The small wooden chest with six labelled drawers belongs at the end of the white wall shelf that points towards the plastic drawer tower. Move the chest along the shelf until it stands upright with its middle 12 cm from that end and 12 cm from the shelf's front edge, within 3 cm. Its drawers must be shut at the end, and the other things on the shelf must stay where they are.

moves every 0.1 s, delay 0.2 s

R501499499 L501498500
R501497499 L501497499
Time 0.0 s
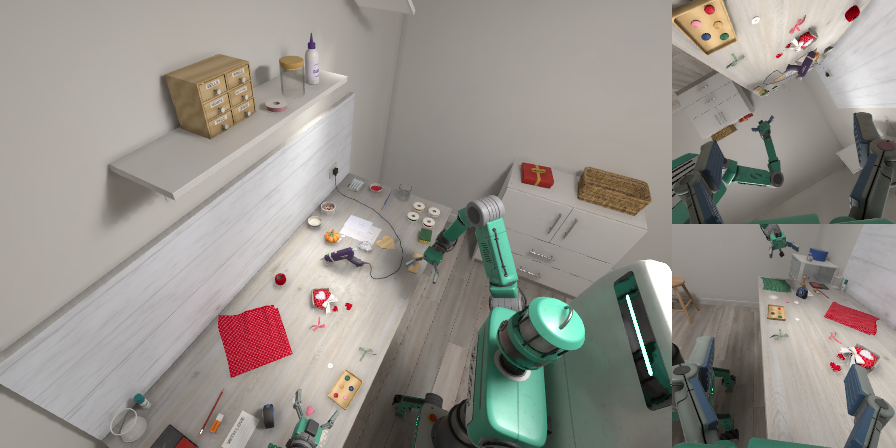C544 R599784470437529428426504567116e641692472 L495784342526530592412468535116e542721254

R501494500e498496500 L501494499e498497502
R501489500e498491501 L501490499e498492502
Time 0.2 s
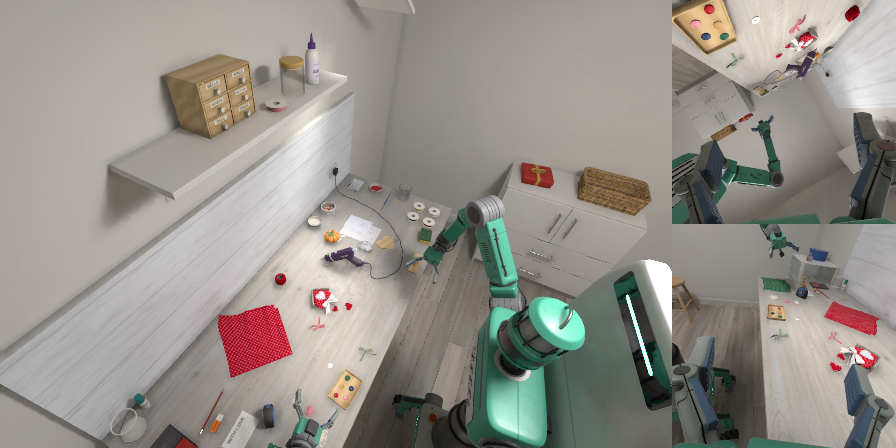C544 R599784470437529428426504567116e641692472 L495784342526530592412468535116e542721254

R501485500e498487502 L501485500e498487502
R501481499e499483501 L501481500e498483502
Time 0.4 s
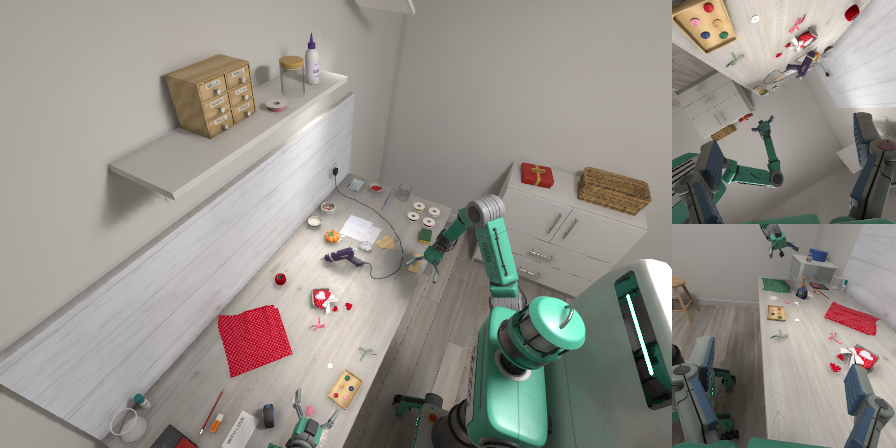C544 R599782470437529428426504567116e641692472 L495783342526530592412468535116e542721254

R501477499e499480500 L501477500e499480502
R501473499e500477498 L502473499e500478502
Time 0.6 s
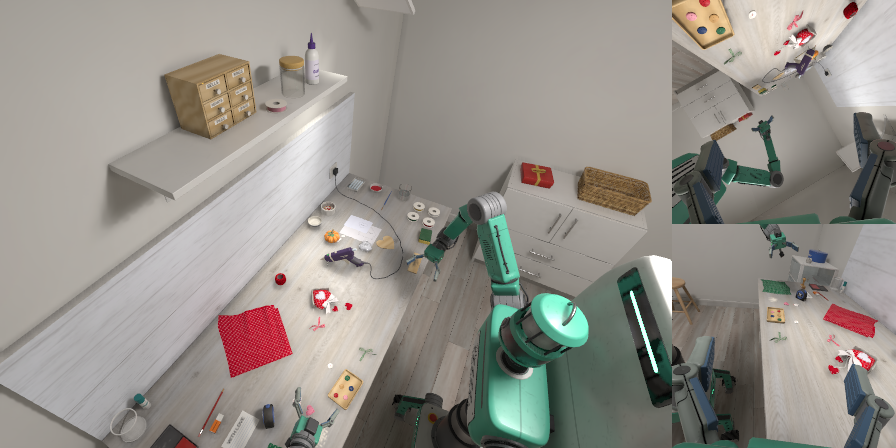C544 R599779471436529428426504567116e641688472 L495779342526530592412468535116e542717254

R501473500e500477497 L502472499e500478502
R501476500e499479499 L501475499e499480502
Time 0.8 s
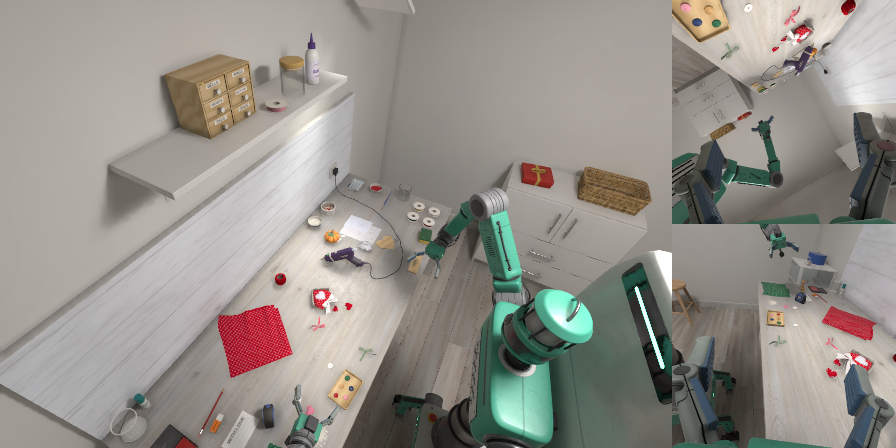C544 R599774470437529428426504567116e641684471 L495774342526530592412468535116e542713254

R501478499e498481501 L501478500e498481502
R501479499e498481501 L501479500e498481502
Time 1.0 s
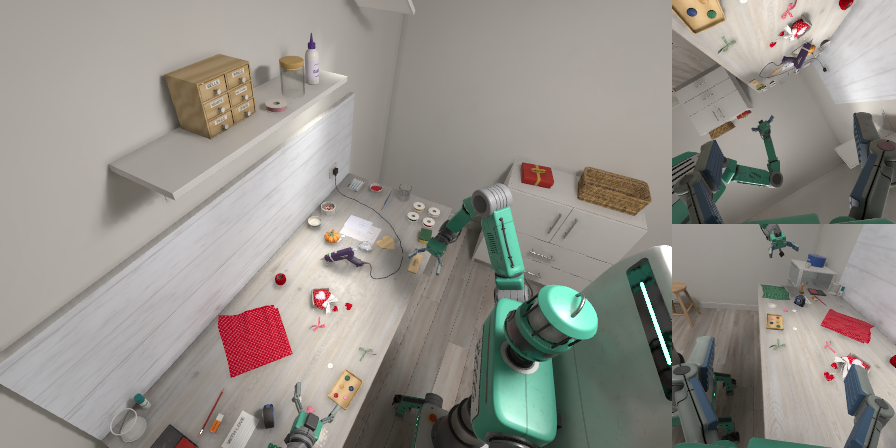C544 R599767470437529428426504567116e642676471 L495767342526530592412468535116e542705253

R501478500e499481501 L501478500e498481502
R501479500e499481501 L501479499e498482502
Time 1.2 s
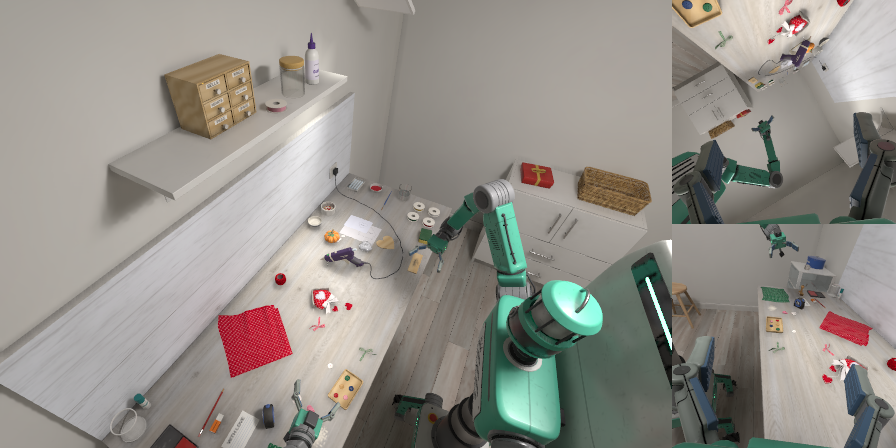C544 R599764470437529428426504567116e642674471 L495764342526530592412468535116e542703253

R501478499e499481500 L501478499e498481502
R501479499e498481501 L501479499e498482502
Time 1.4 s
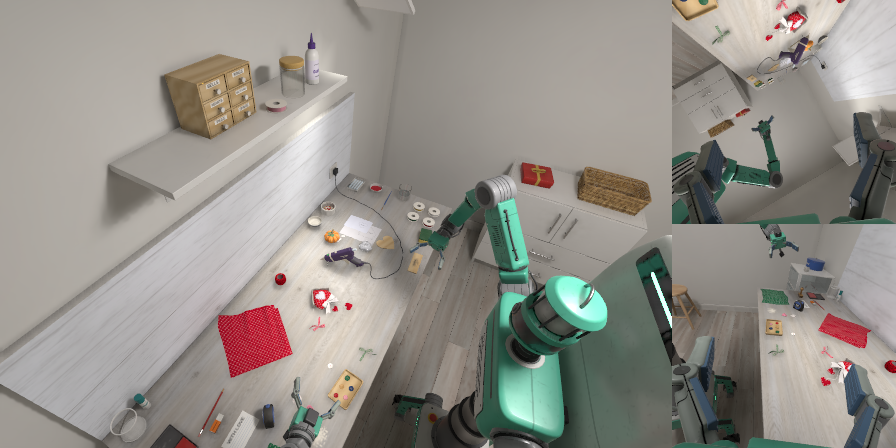C544 R599759471437529428426504567116e642669471 L495759342526530592412468535116e542698253

R501477500e498480500 L501477500e498480502
R501479500e498481501 L501478500e498481503
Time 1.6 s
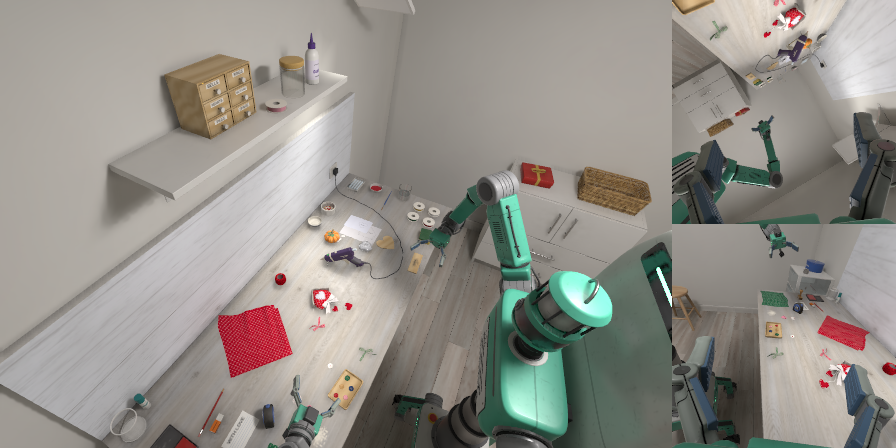C544 R599755470437529428426504567116e642665471 L495755342526530592412468535116e542694253

R501480499e498482501 L501479500e498482503
R501479499e499481501 L501479499e498482502
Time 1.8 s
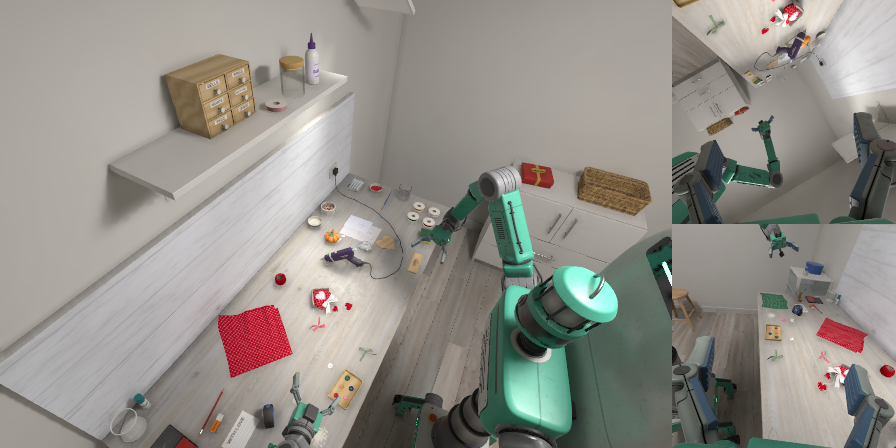C544 R599750471436529428426504567116e642660470 L495750342526530592412468535116e542690253

R501477500e499480500 L501477499e498481502
R501479500e498481501 L502478499e498481502
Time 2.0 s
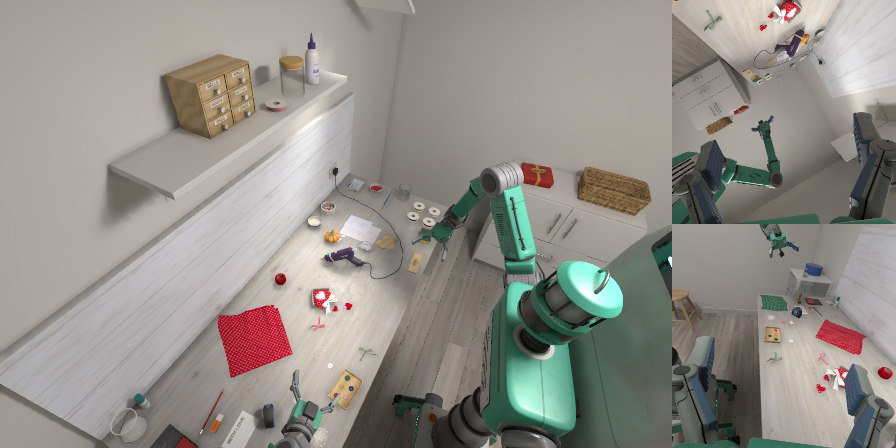C544 R599746470436529428426504567116e642656471 L495746342526530592412468535116e542685254

R502480499e498482501 L502480499e498482502
R501479499e498481501 L501480500e498482502
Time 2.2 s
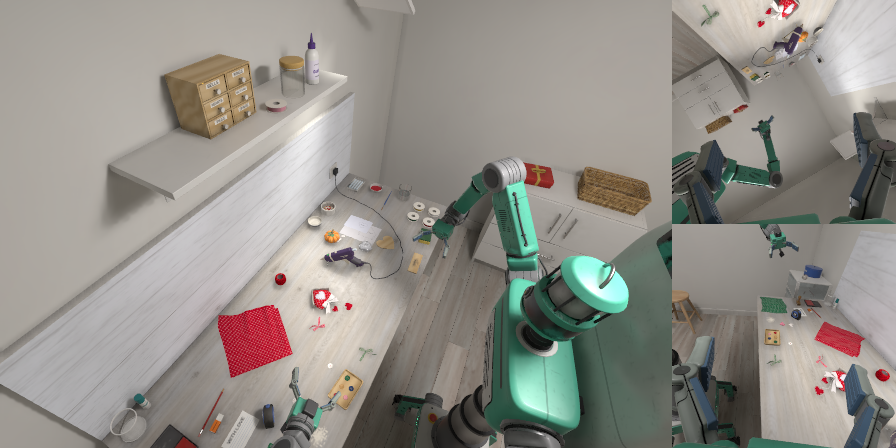C544 R599741471437529428426504567116e642651470 L495741342526530592412468535116e542680253

R501478499e498480500 L501478500e498481503
R501478500e498480500 L501477499e498481502
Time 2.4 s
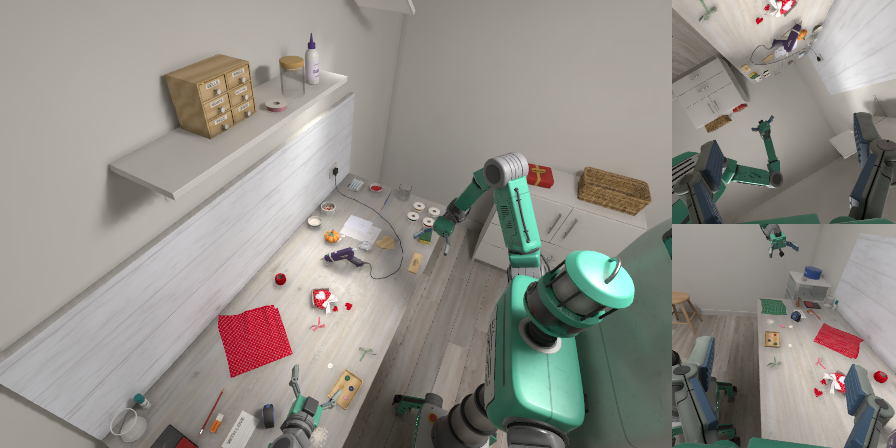C544 R599737470436529428426504567116e642647471 L495737342526530592412468535116e542676253

R501479500e498481501 L501479499e498482502
R501478499e499481501 L501478500e498482503
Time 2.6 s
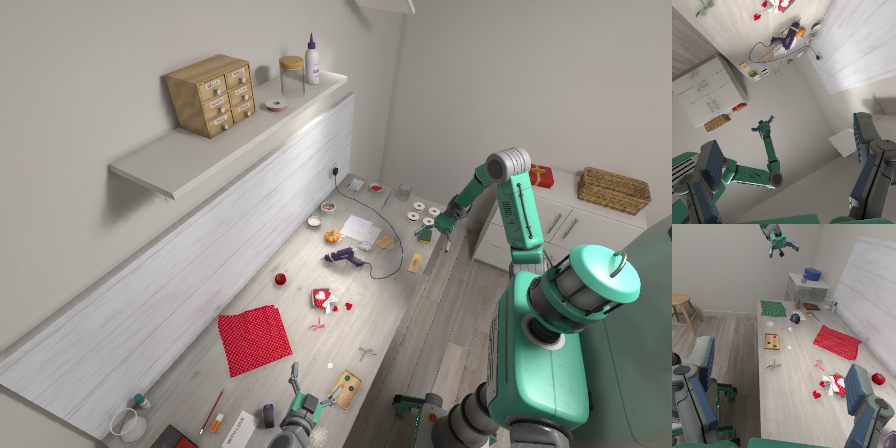C544 R599732470437529428426504567116e642643471 L495732342526530592412468535116e542672253

R501479499e499481501 L501479500e498482503
R502481500e498482502 L502480499e498482503
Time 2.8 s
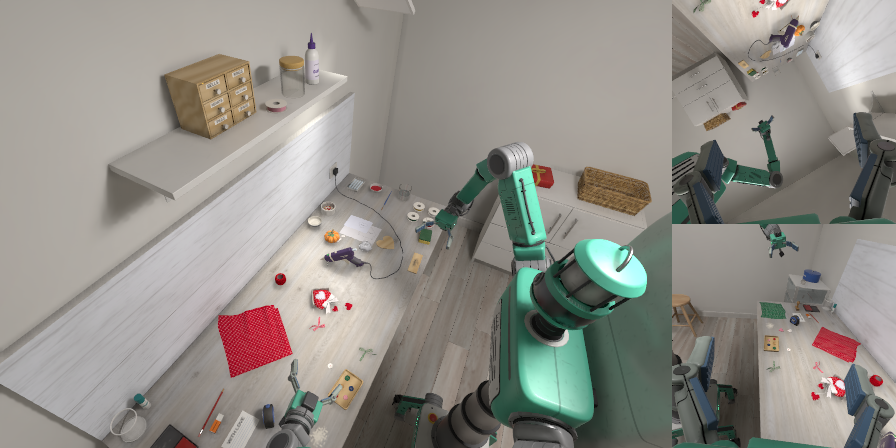C544 R599728470437529428426504567116e641638471 L495728342526530592412468535116e542667253

R502484500e496485504 L502484499e497484503
R501488499e496489504 L501488500e496489503
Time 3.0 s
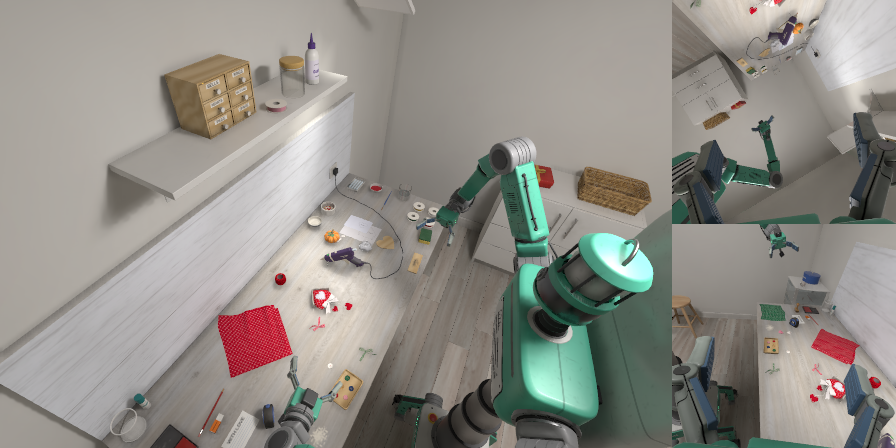C544 R599724470437529428426504567116e642634471 L495724342526530592412468535116e542663253

R501493499e497495503 L501493500
hold
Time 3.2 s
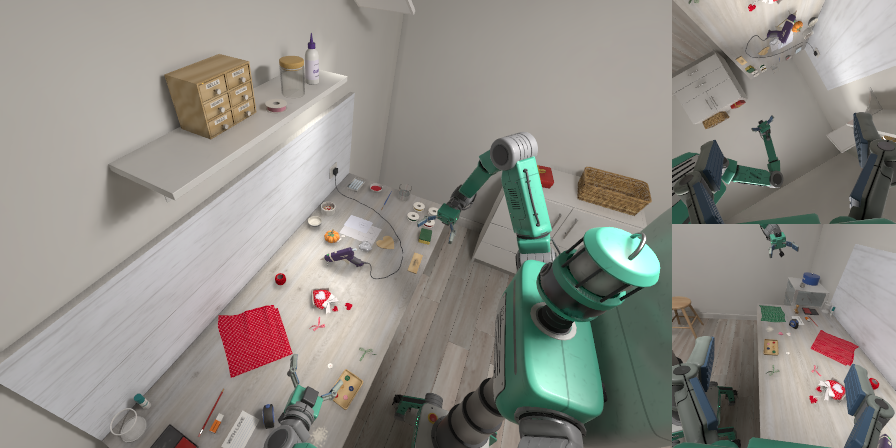C544 R599721470436529428426504567116e641630471 L495721342526530592412468535116e542659254

hold
hold
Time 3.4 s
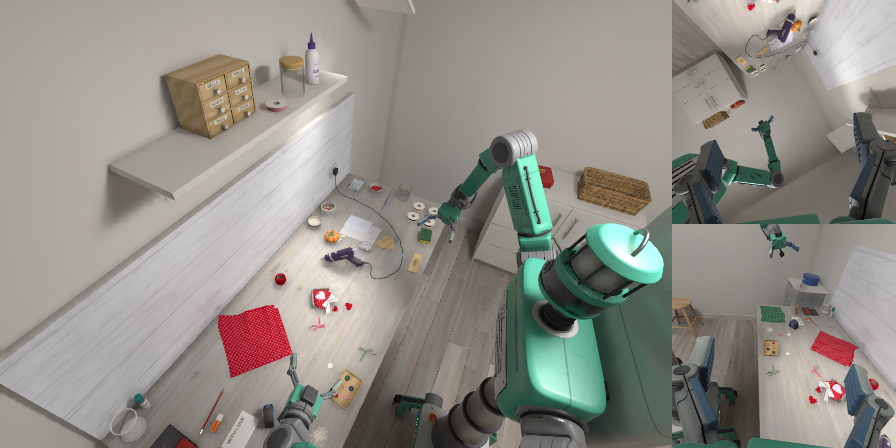C544 R599720470437529428426504567116e641628472 L495720342526530592412468535116e542657254

hold
hold
B503500499
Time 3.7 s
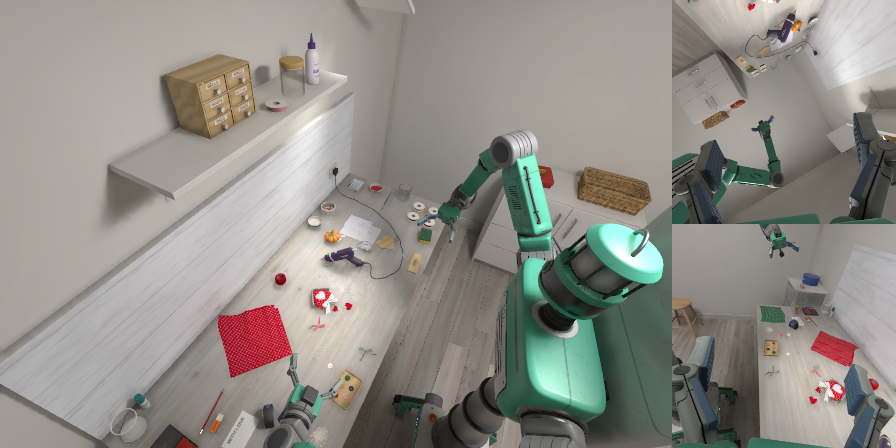C544 R599720470437529428426504567116e641628472 L495720342526530592412468535116e542657254

B511499497
B522497494
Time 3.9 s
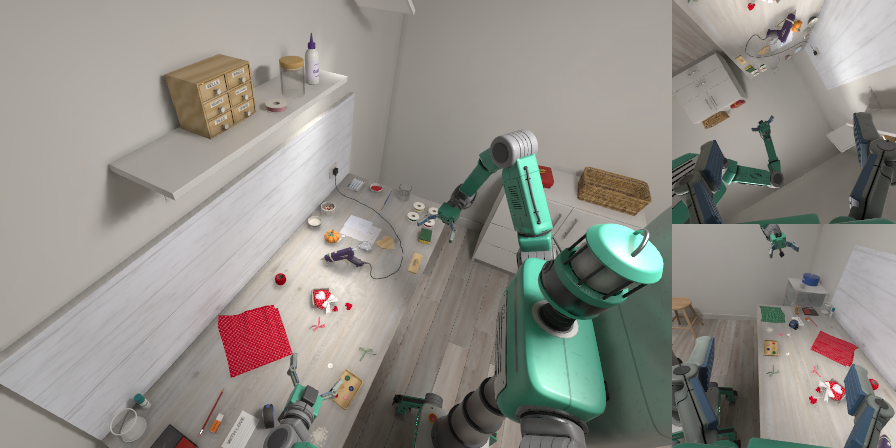C544 R599720470436529428426504567116e641628472 L495720342526530592412468535116e542657254

B533495491
L497501503 B543493489
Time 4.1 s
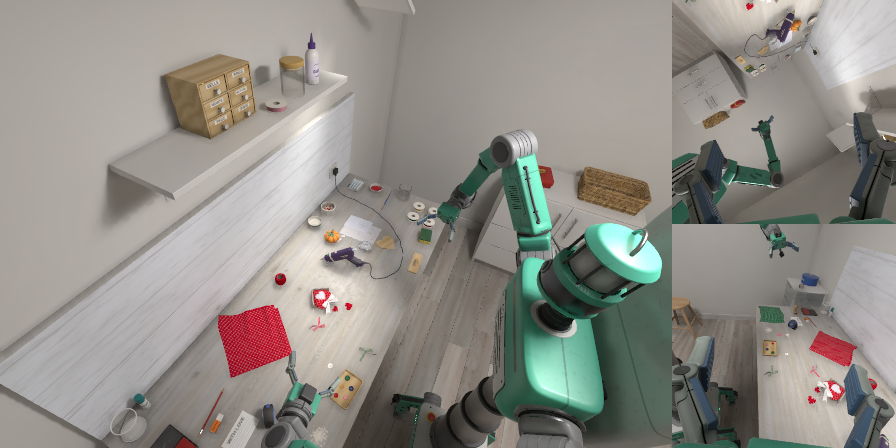C544 R598720471436529429426504568116e640628473 L493720343527530592412468536116e539657255

B552492487
B558491484
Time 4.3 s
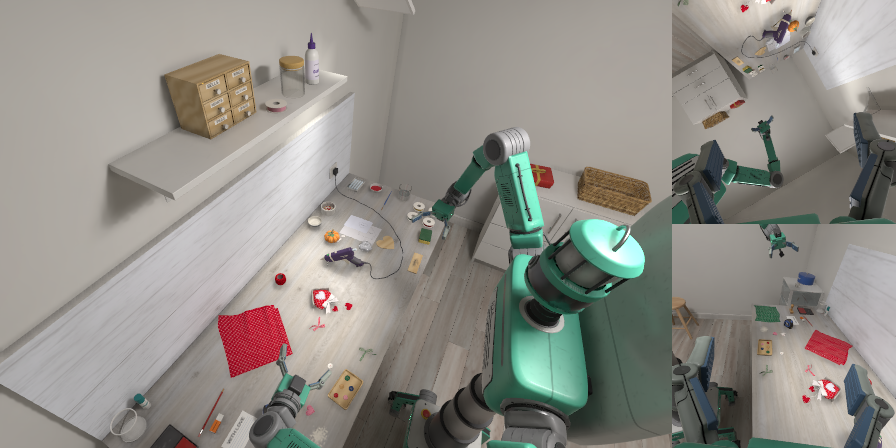C544 R592720476435529430428504569116e635628476 L485720349528530591413468537116e532657260

B562490483
B564490483
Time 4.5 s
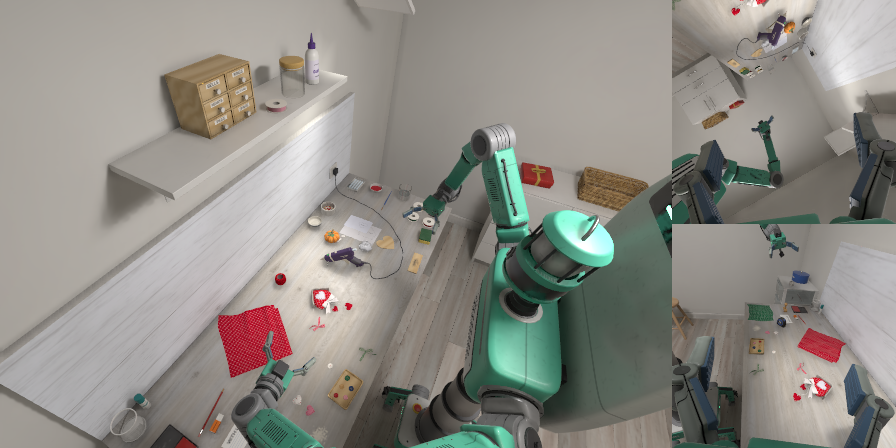C544 R584720483433529431429504570116e628629482 L474720359530530591414468539116e521658268

B565490483
R501499500 B562491483
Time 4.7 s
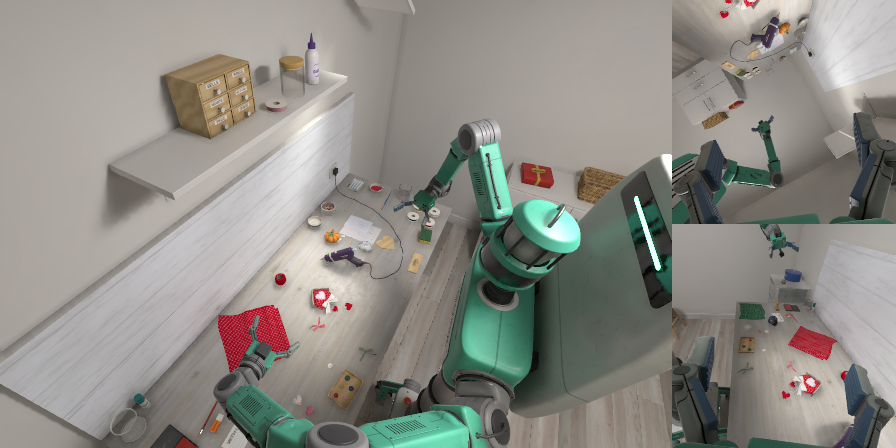C544 R576720492432529433431504572116e620629489 L462720371532530590415468541116e507657278

B557492484
B550493486
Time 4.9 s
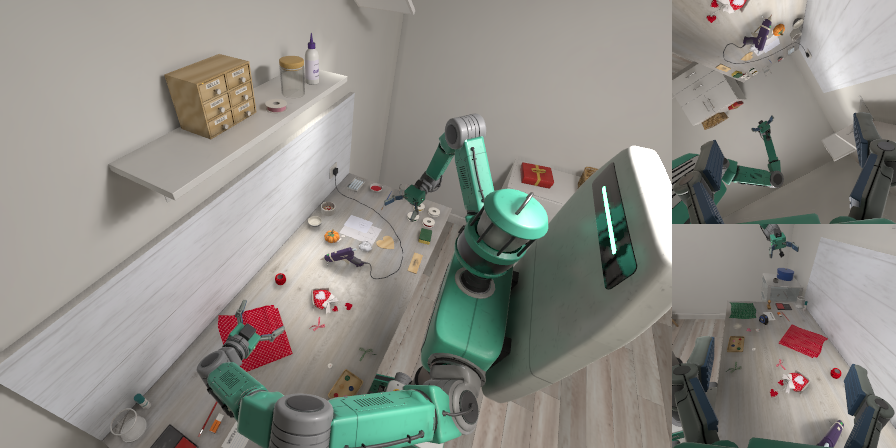C544 R567720501430529435433504574116e611628497 L450720383535530589416468544116e492657288

B541494489
B532495492
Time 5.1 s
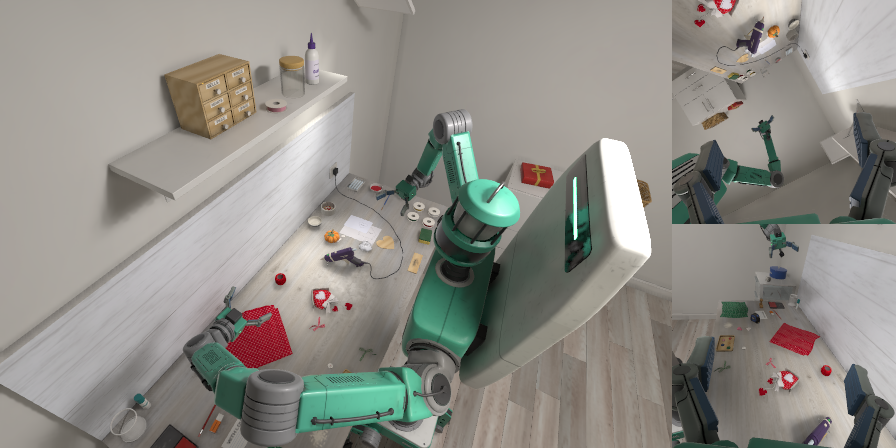C544 R559720510429529436435504575116e603628504 L440721394537530588417469546116e480657298

B521497495
hold
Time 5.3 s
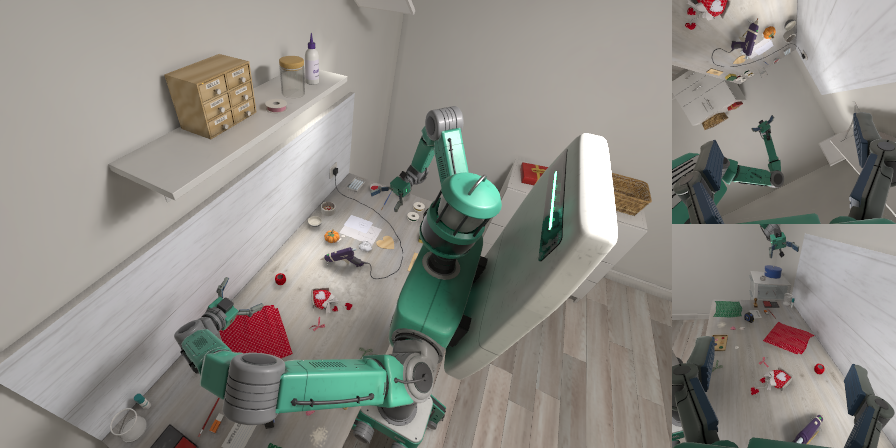C544 R554720515428529437436504576116e598628509 L434720401538530587418469547116e470657306

hold
hold
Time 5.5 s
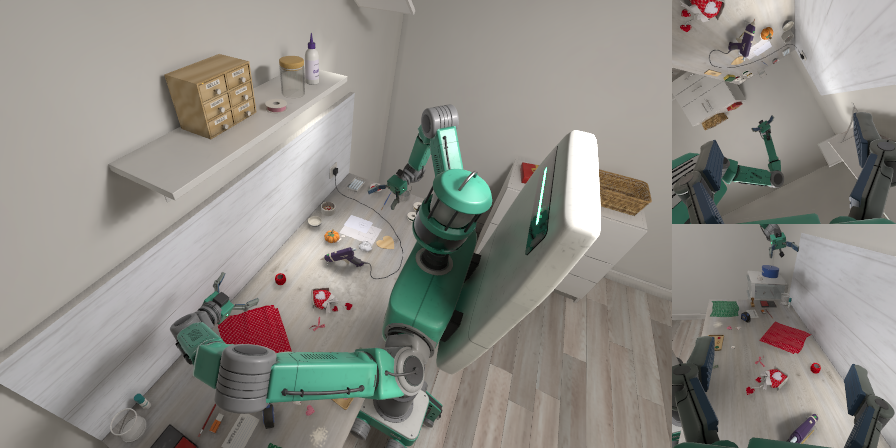C544 R552720518427529438436504577116e594628512 L431721405539530587418469548116e466657310

hold
hold
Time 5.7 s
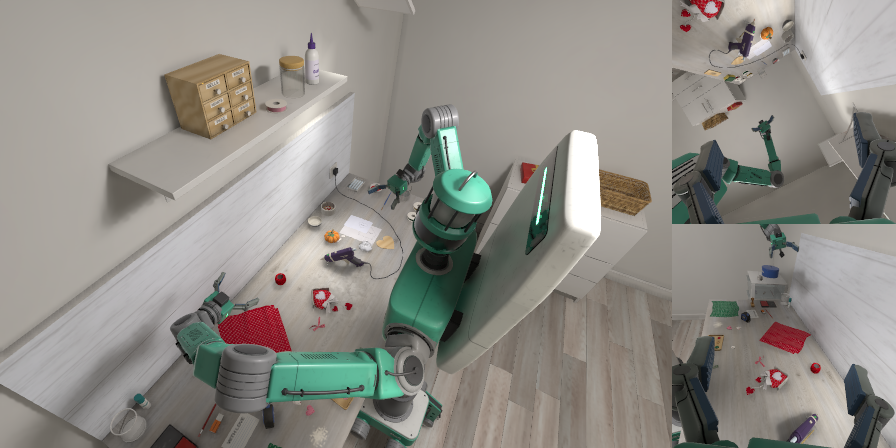C544 R553720517427529438436504577116e594628512 L432720404539530587418468548116e465657310

hold
hold
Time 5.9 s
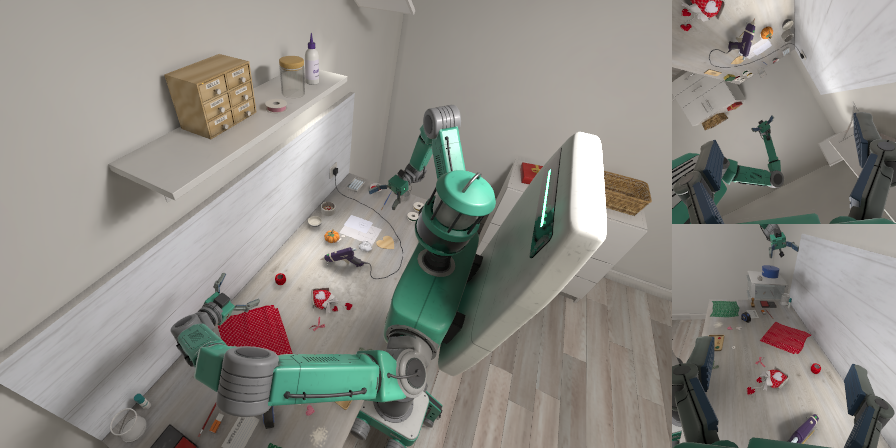C544 R553720516427529438436504577116e594628512 L432720404539530587418468547116e465657310

hold
R496488501503501503496 L504487501501499503496
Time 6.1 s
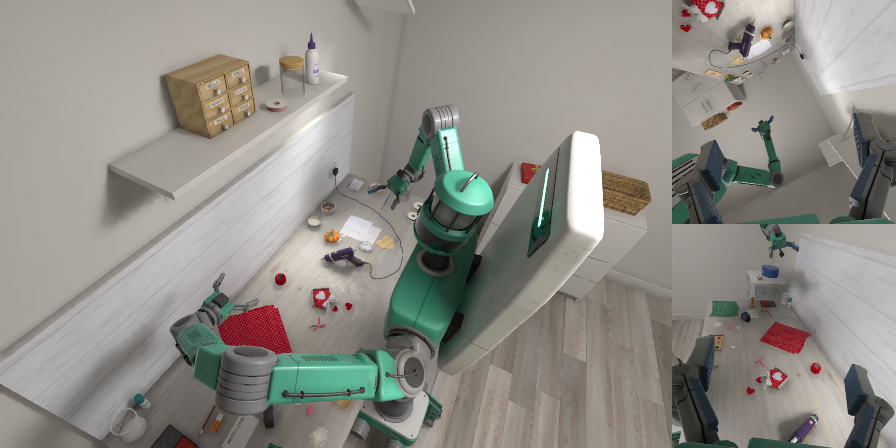C544 R552720517427529438436504577116e594628512 L431720404539530587418469547116e465657310

R487477504507501505489 L504476505502497507489
R480465505511501508500 L506464507503496510500
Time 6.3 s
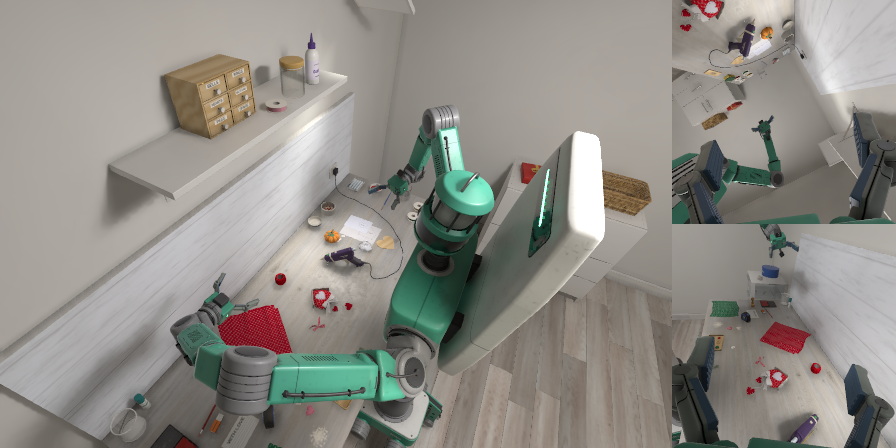C544 R552720517427529438436503577116e594628512 L431720404538530587418468547116e465657310

R477456506513502510487e499481469 L507457508504496512482
R476452506513503511500e493481465 L507453509504495514500
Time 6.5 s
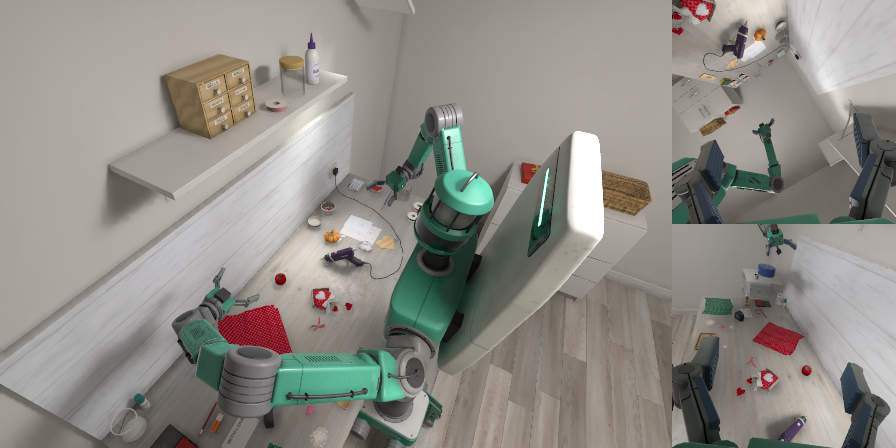C544 R548714518425530441437496577105e595626509 L432714406534531589419462544116e468654308

R474452505513503511494e485485463 L507454509504495514486
R474453504514502512500e489488465 L507454509505495514500
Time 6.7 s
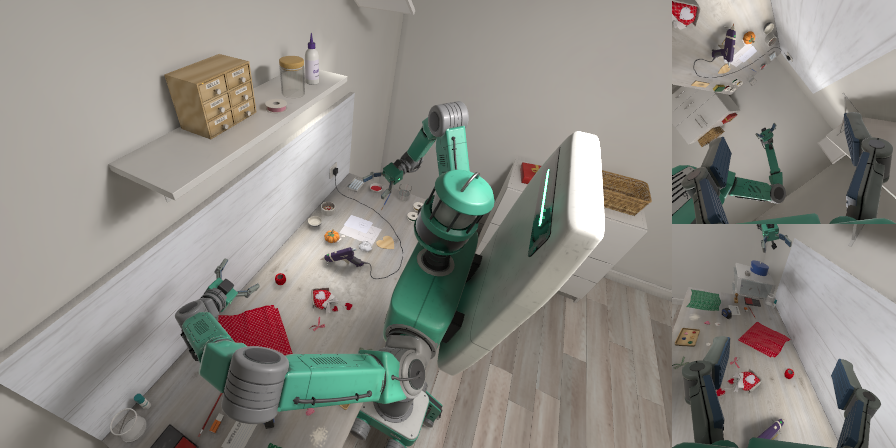C544 R543704520422530445439483577098e596621502 L434704408528531591422453540098e471650305

R475452503514502512493e492490467 L507453509505495513493
R476451503513503512500e492491468 L507453509504495513500
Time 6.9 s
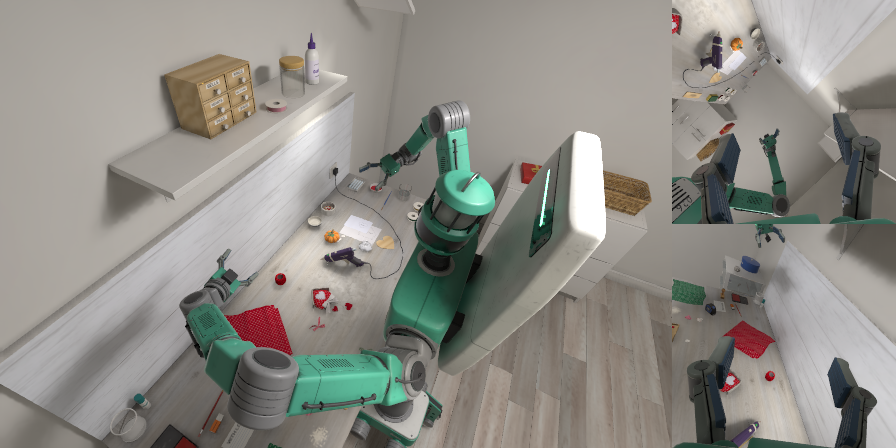C544 R537694521419529449442470576092e593617494 L435694410522530593426443536092e476645302

R477451502513503511493e485494467 L508453510504495514493
R477452501513502511500e487496469 L507453510504495514500
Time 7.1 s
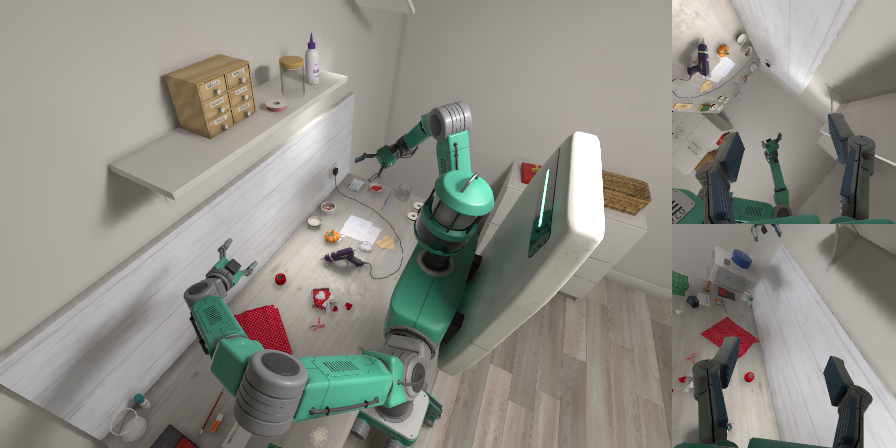C544 R531683522416527453446457573085e592614486 L436684412515529595430435531085e480642300

R476452500513502512493e495497474 L505453510504495513493
R476452500513503512500e501497478 L506453511505495513500
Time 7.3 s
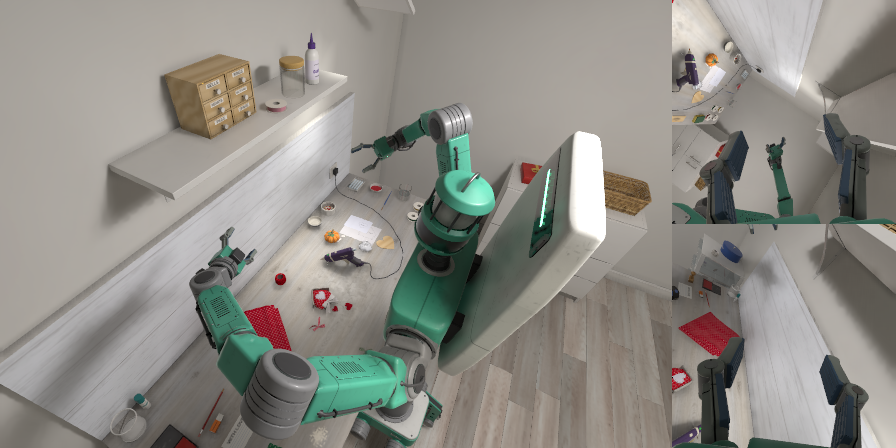C544 R526673523413525458451446569078e589613478 L438674414508527596437427526078e484638298

R477452499514503512493e501497480 L506453511505495514493
R477452498514502512500e499498483 L505453511504495514500
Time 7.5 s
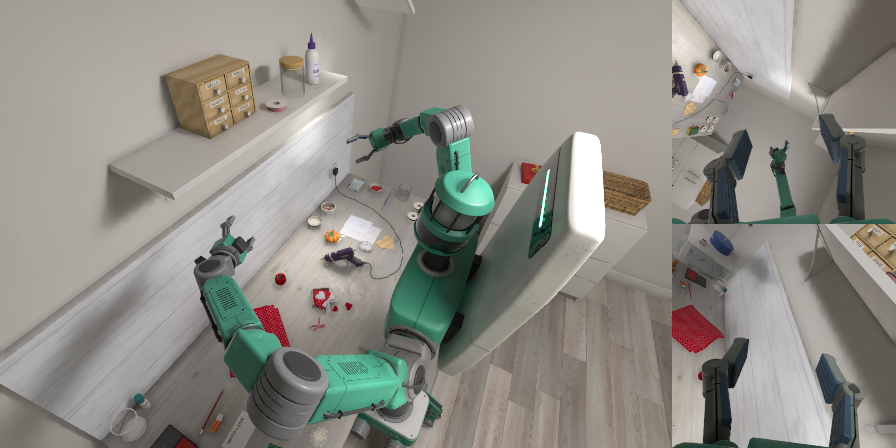C544 R520663523410522461457435563070e588612472 L438664416502524597443421521071e487635297

R475453498513502511493e497499485 L504453512504495514494
R474454498513503511500e495501486 L503454513504495513500
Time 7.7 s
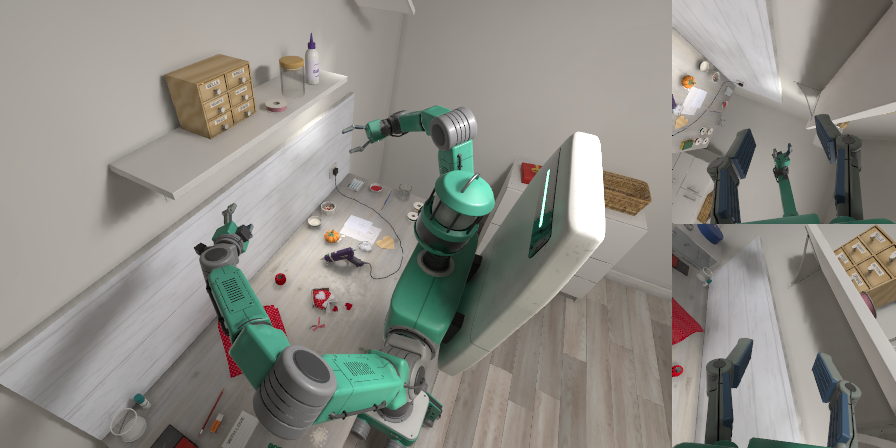C544 R515652522408518465464425556063e588611467 L439654419496521598451414516063e490633297

R474454497513503512497e494502488 L501454513505495513496
R473455496513503512500e492502491 L500454514505495514500
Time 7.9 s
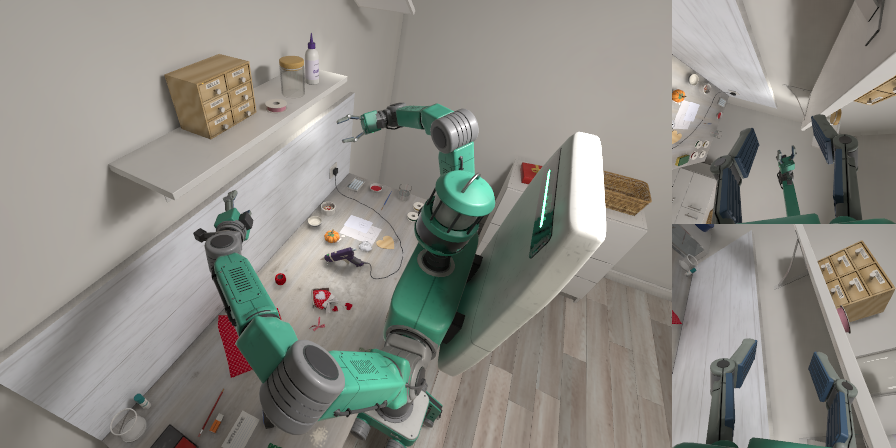C544 R509642522406515468470418548056e588611463 L440644421491517598460409512057e493630298

R472456496513503512500e489503493 L498454515505495514500
R469457496513503511500e487504496 L496455516504495514500
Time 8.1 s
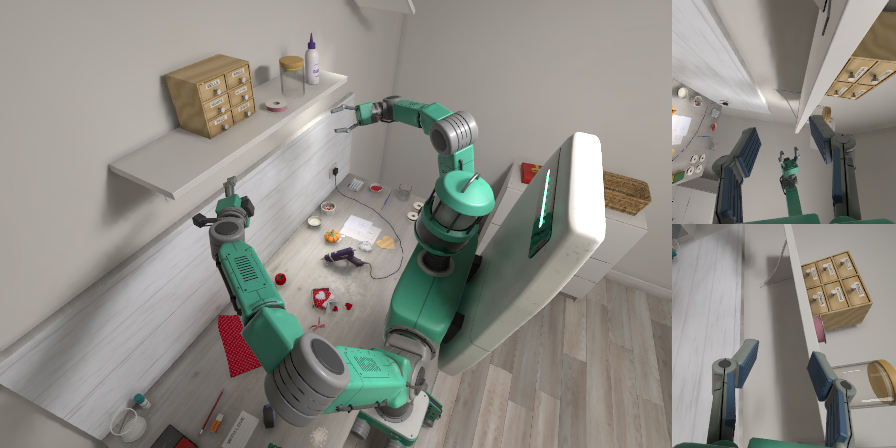C544 R503632521405510471479411540053e587611460 L439635424485512598469405507053e495628300

R467459496514503511500e485506499 L493456518504494513500
R465462496514502512500e481507502 L490458520505495513500
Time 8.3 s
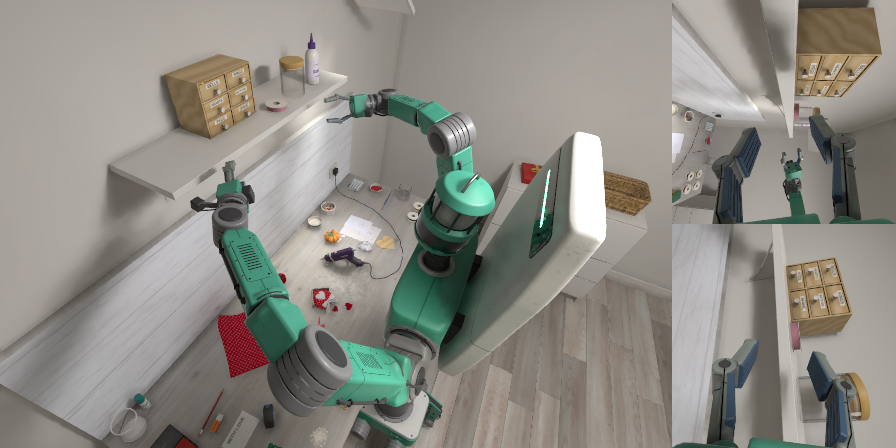C544 R496623520404505473487406531053e585611458 L439625427481507598479402503053e496626303

R462465497513502512500e478509505 L486460521505495514500
R458469497513503512500e476511508 L480465523505494514500
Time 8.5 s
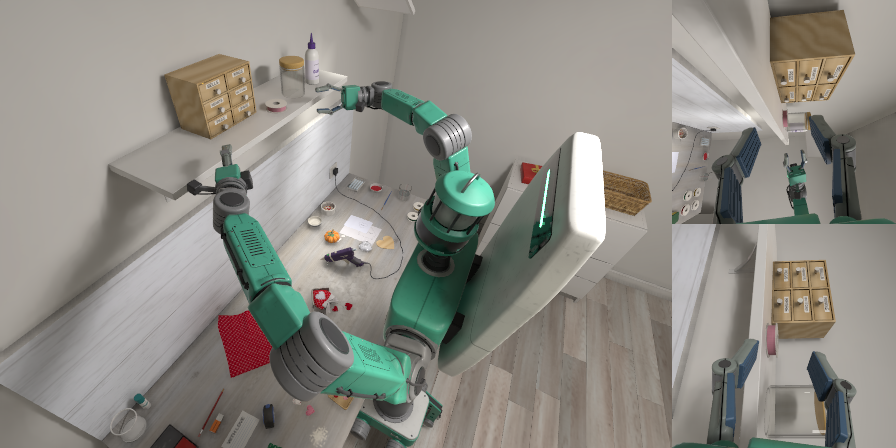C544 R488614519403500475494402520053e582613458 L437616432476502597488401500053e496624307

R457474497513503511500e474514511 L476470525505495513500
R460480499512503510500e474515513 L475478523504496512500
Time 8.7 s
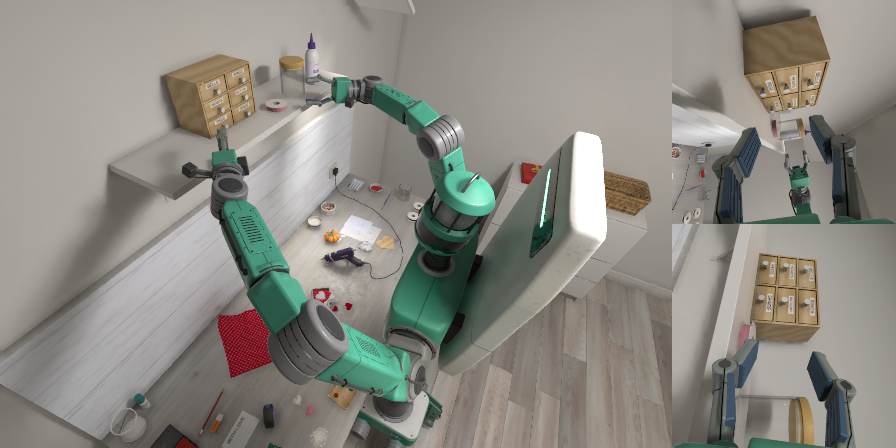C544 R479607518403495476503401510053e578614459 L433607436473496596499400496053e495624313

R466486500510502509500e476514514 L477485519504496510500
R475492500507502507500 L483490514503497508500
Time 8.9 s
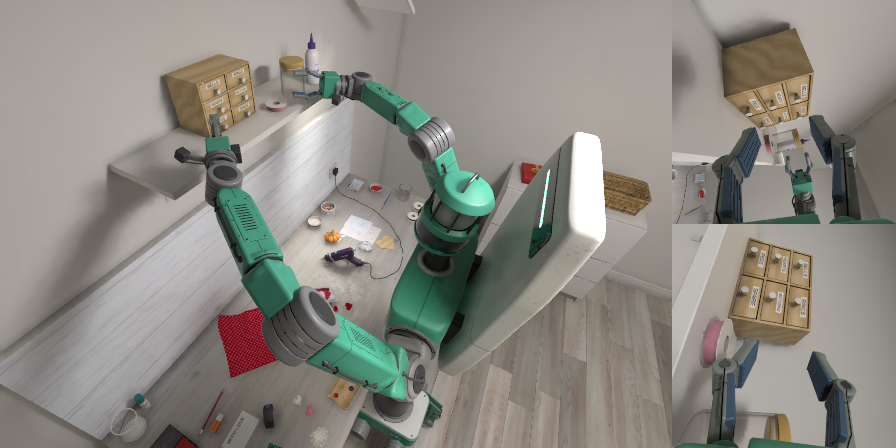C544 R469601517403490477510401500053e572617461 L427602442470491595508401493053e491625320

R483495501505502505500 L489494509502498506500
R493497500503501503500 L496497504
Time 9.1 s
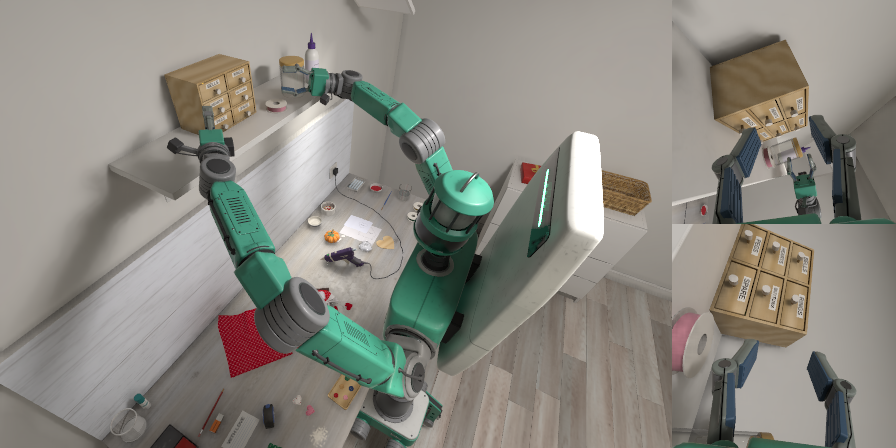C544 R461599517404486477516402493053e568620463 L422599446468486594515402491053e487627326

L501498500501499501500
hold
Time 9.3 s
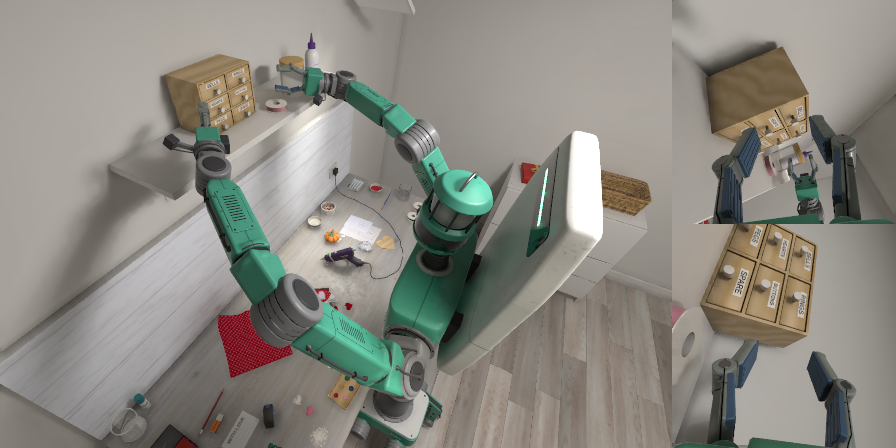C544 R457599518404484477518402490053e565621465 L419599448468484593519402490053e485629329

hold
hold
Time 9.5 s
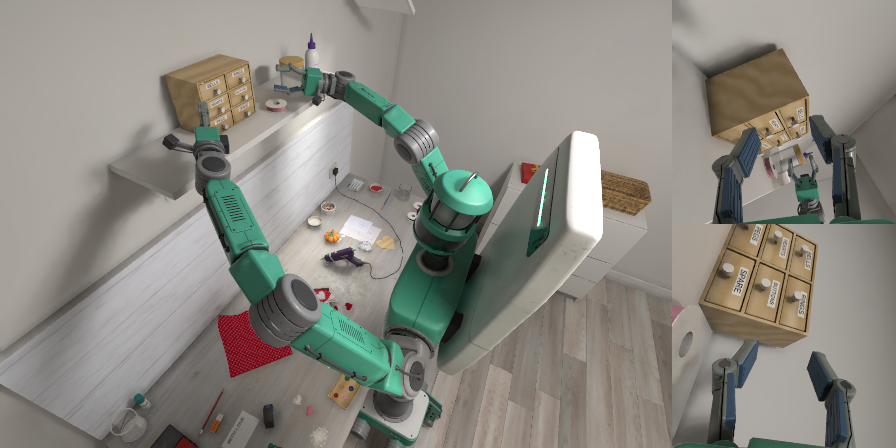C544 R458599518404484477519402489053e565622466 L419599448468484593519402490053e484630330

hold
R502499501 L502498501
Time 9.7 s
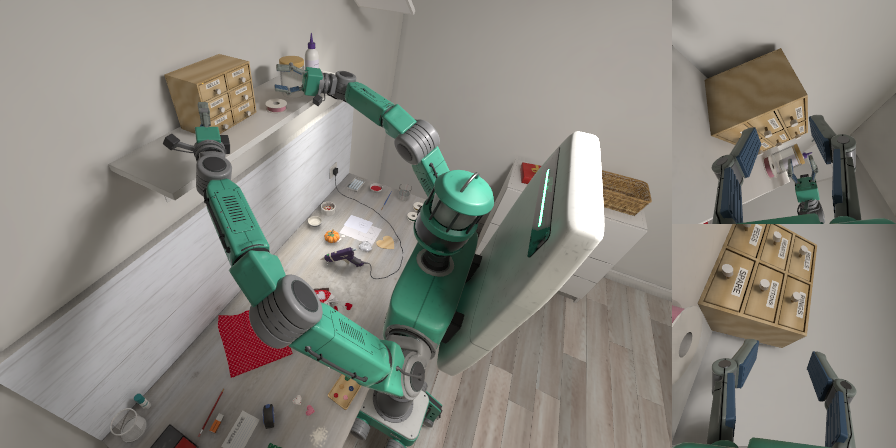C544 R458598517404484477519402489053e565622466 L420599448468484593519402490053e484630329

R504498501 L504497501
L504497500
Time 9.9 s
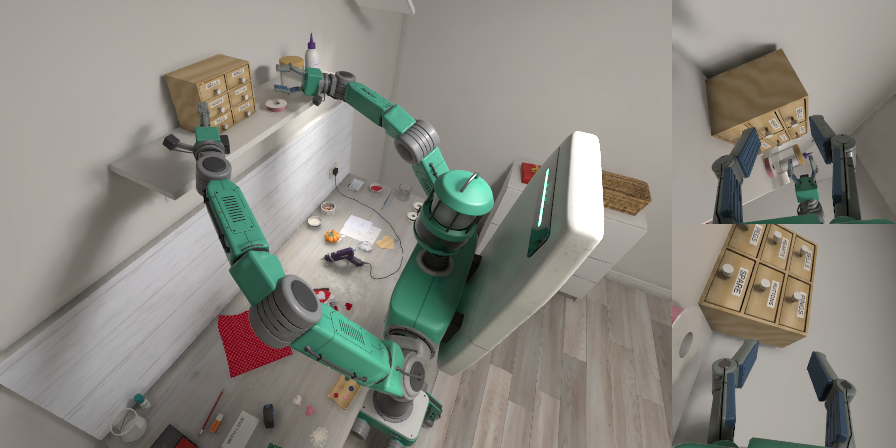C544 R458599518404484477519402489053e565622466 L419599448467484593519402490053e484630329

hold
hold
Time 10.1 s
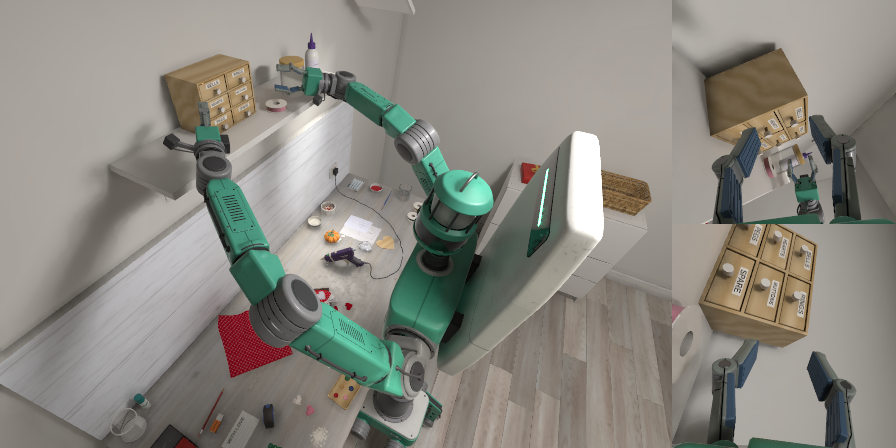C544 R458599518404484477519402489053e565622466 L420598448468484593519402490053e484630330

hold
R489500505499503501505 L489500507501498500505
R475502510499507501500 L477501516501495500500
